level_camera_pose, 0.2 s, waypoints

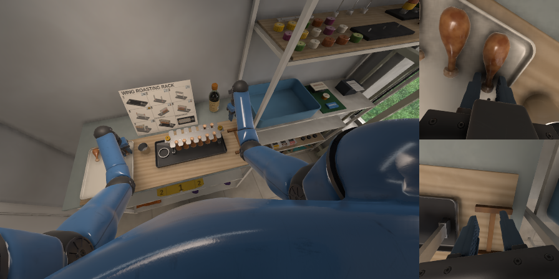R 151 691 560, 0 100 0, 87 0 50, 36. L -513 794 364, 0 100 0, 86 1 51, 28. Base. Head -14 60. Camera 824, 0 87 50, 100 0 0
R538673390500600500587500550036 L372698341500600500586501551028 B500500500 E500500

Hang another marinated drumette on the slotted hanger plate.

L372698341500600500586501551015
